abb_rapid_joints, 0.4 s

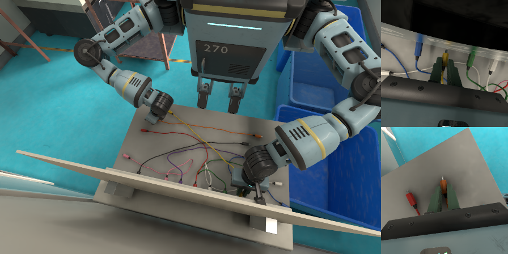R joints 88 51 -108 123 -114 99 2, 307 -315 15, -13 -46 -88, -97 25 1, 13. L joints 112 22 -122 84 -97 54 -113, 582 135 80, 31 0 -95, -1 -100 0, 13. Torso joints 491. Base. Camera 675 -15 765, -42 -12 -90, -21 98 -3
T_ROB_R: MoveAbsJ [88.3,51.0,-108.3,122.6,-114.4,99.4,2.2], vmax, fine, tool0;
T_ROB_R: g_MoveTo 12.6;
T_ROB_L: MoveAbsJ [112.3,21.7,-122.1,84.2,-97.0,53.7,-112.9], vmax, fine, tool0;
T_ROB_L: g_MoveTo 12.6;
Set_torso [490.9];
Set_base [0.0,0.0,0.0];

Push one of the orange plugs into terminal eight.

T_ROB_R: MoveAbsJ [88.2,51.1,-108.4,122.3,-114.7,98.9,1.9], vmax, fine, tool0;
T_ROB_R: g_MoveTo 0.2;
T_ROB_L: MoveAbsJ [113.9,22.7,-123.6,89.0,-98.6,53.3,-108.9], vmax, fine, tool0;
T_ROB_L: g_MoveTo 0.0;
Set_base [0.1,0.0,0.0];
